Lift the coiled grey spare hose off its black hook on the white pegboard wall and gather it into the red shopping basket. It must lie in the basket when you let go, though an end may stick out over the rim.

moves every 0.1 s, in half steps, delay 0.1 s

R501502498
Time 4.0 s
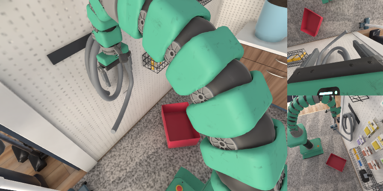C551 R467603361500600500433500426110e505527314

R502500501502498501500
R502500505506498502500
R502500511511496506500
R504500518516492508496
R507502522522488510500
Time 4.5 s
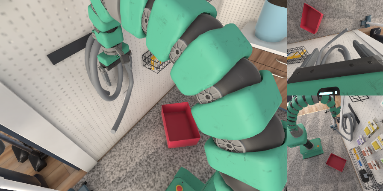C551 R468603363497600507435504424106e508525312

R505502527528486512500
R507496530531486515500
R509498530531486515496
R507498530531484515500
R507494530533484514500
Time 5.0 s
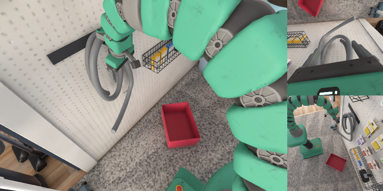C551 R469603371484594530444516419102e516522307

R507496528531484513500
R507498528531484515496
R507494530531486515500
R507496528531486515500
R507496530531484515500
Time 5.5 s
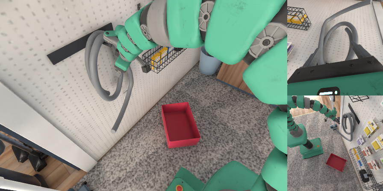C551 R471601379466577554453536419098e527522302

R507496528531484515496
R506494525531484515500
R506494525531484515500
R507494528531484515500
R506494525529484514496
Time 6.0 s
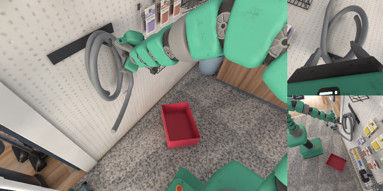C551 R472600386450557565459551424094e533526303

R506492525531484515500
R506494525531484515500
R507496523531484513500
R509494524531484513496
R509494524531484515500
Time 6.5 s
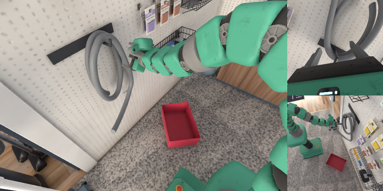C551 R474597393434528569462568437086e541536313

R509494524531484515500
R507494522531484515500
R507494522531484515496
R508498520529484514500
R507496517525486513500
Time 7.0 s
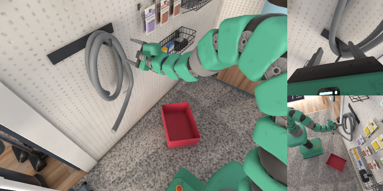C551 R475595399422500563461578451082e546548325

R506498513520490509500
R504498508514494507500
R505498504507496505500
hold
hold
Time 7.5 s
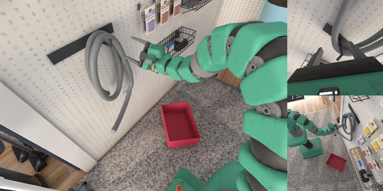C551 R476595401419490558460581457082e547553331

R500502500
hold
R500502500
hold
R500504500
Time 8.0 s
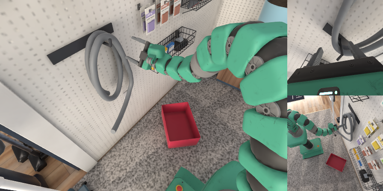C551 R476595401419490558459581457082e547553331

hold
hold
hold
R492500506
R480498516
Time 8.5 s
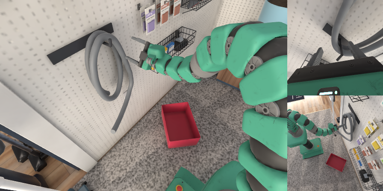C551 R476595402419490558459581457082e547554331

R462496531500498500500
R447494543
R434492551502498501500
R429488554
R429490554500500500500
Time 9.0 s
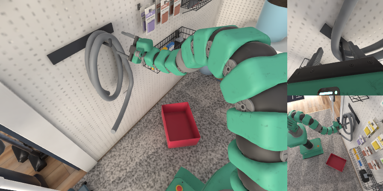C551 R462593413418489556460581457082e538557337

R433492547
R445492538
R453494530
R467498522
R475494517
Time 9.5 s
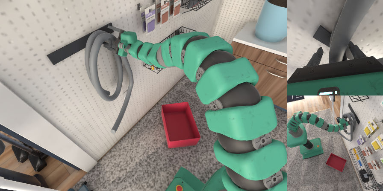C551 R446591424417490555461581456082e525562343

R483498511
R490502505
hold
hold
hold
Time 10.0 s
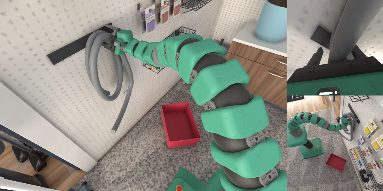C551 R443590426418490556461581457082e521564345

R500502500500500500460
R500502500500500500460
R501502498500500500460
R503500499500500500460
R503500499502500501460
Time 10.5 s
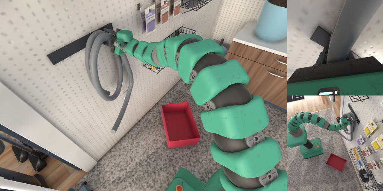C551 R442590426418490556461581456040e521564345

R501500498502500501490
R499504497501500498490
R499506497501500498490
R499504497503500499490
hold
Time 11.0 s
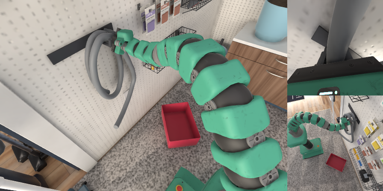C551 R443590426418490556460580455038e521564345

hold
hold
hold
hold
R500496500
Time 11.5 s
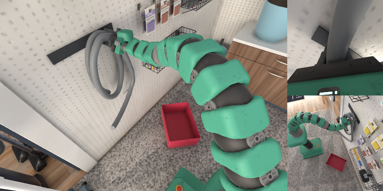C551 R443590426418490556460580455038e521564345

R502486501
R508468503
R511448504505502498500
R515430505505502498490
R523418506504502499490
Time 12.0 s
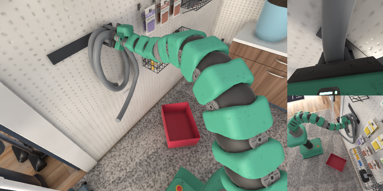C551 R444583428418490556461581456034e522561344

R533414497503500499490
R541422485500500500490
R555438468
R566460457
R575474443
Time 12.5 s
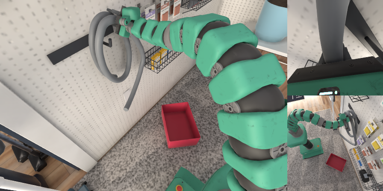C551 R455566424418489556460582458033e530548338

R580492434
R578504434e569466454
R578514440499496497500
R576528458498494495500
R575546479497492490500
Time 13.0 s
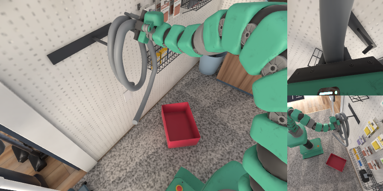C551 R477567408418489556460582458033e547539326

R575558505497490490500
R576566520495490490500
R574572532493490489500
R574570532493490489500
R576570531493490489500
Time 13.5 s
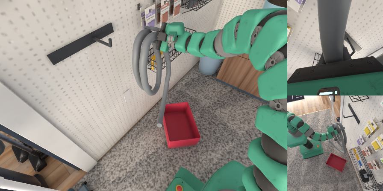C551 R496585412413498549472583452033e562546333

R574570530493490489500
R574568530493492489500
R574572530496492488500
R574570530496492488500
R576570531493492489500
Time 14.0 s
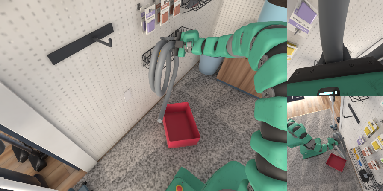C551 R516605421409509540485582445033e577560346

R577570529493490489500
R576570531495492490500
R578570531495492490500
R574568530495492490500
R567562527495494490500
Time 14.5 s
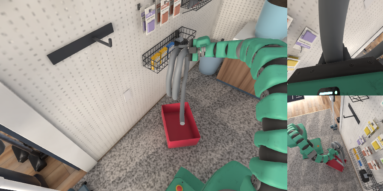C551 R538627430406521528499580440033e598584359

R557552524496494492500
R539534516498496495500
R524520510498500495500
R512506502
hold
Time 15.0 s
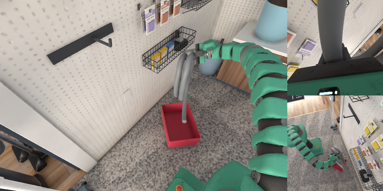C551 R547637435406526524505578438033e606597362

hold
hold
hold
hold
hold
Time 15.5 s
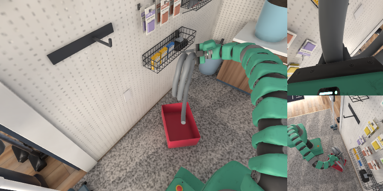C551 R547637435407526525505578438033e606597362

R501494496
hold
hold
R503496499499498497500
hold
